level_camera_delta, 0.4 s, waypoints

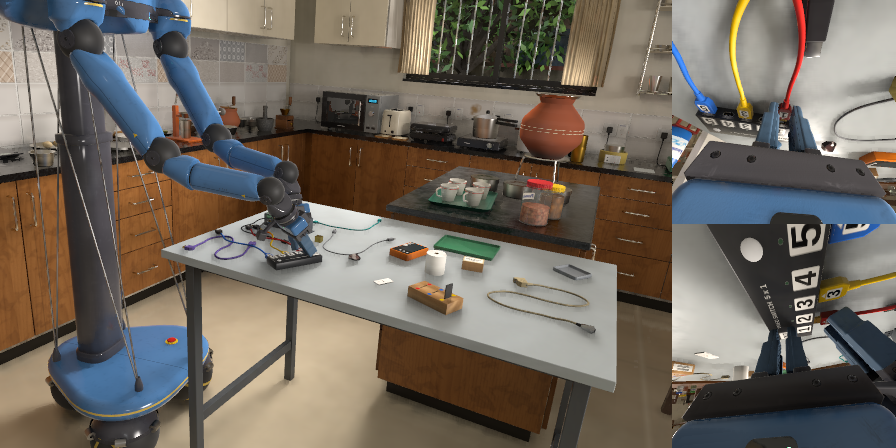R -43 516 1388, 49 82 31, -55 1 83, 12. L -78 531 1457, 24 91 -35, 83 0 56, 19. Base. Camera 556, 2 30 95, 100 -6 0

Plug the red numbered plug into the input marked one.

R497517501500500503501 L504502497502501502481 B500500500
